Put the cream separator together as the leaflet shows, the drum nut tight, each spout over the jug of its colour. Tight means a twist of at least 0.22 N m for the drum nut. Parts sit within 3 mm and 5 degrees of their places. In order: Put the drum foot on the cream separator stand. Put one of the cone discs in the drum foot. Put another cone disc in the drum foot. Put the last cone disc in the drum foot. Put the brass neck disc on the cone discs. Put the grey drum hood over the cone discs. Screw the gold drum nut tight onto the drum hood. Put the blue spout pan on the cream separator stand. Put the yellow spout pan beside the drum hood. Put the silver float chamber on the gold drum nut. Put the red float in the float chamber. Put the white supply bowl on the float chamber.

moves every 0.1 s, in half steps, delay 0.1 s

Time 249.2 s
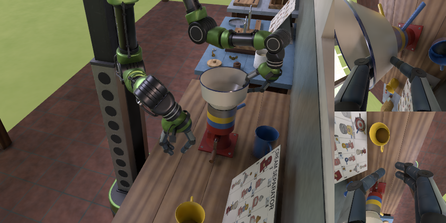C538 R499673420500600500400500508021t500480645i512519646m488518647e456644500 L575677510441579516576561475000t500507645i512492646m488491646e530633563

L499506503505500511500
L499508503502500510500
L499510503501500508500
L499512503
L499512503t500480491i500525484
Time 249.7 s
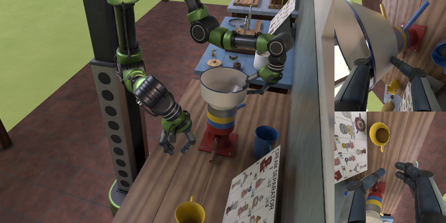C538 R499673420500600500400500508021t500480645i512519646m488518647e456644500 L575680510438576517572565476000t500507644i512492646m488491646e532631562

L497512503502500504500
L497514503
hold
L497496503
hold
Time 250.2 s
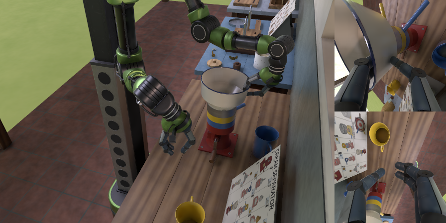C538 R499673420500600500400500508021t500480645i512519646m488518647e456644500 L576681510437575517572566476000t500507645i512492646m488491646e533631562

hold
hold
hold
hold
L496486502500500500500
L496476502499500498500
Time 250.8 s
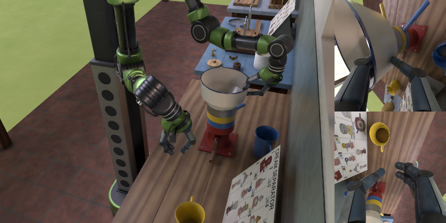C538 R499673420500600500400500508021t500480645i512519646m488518647e456644500 L575680510437576517572565476000t500507645i512492646m488491646e533631562

L498470501500500496500
L500470500500500494500
L500476500
L500482500501502497500
hold
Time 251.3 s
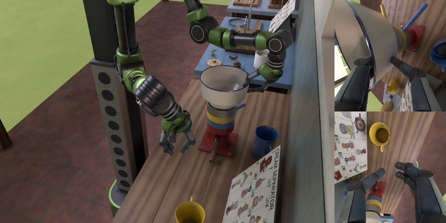C538 R499673420500600500400500508021t500480645i512519646m488518647e456644500 L576676510441579517575562476000t500507645i512492646m488491646e531632562

hold
L499494503501500502500
L499496503
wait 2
L499500503
L499504503500500504500
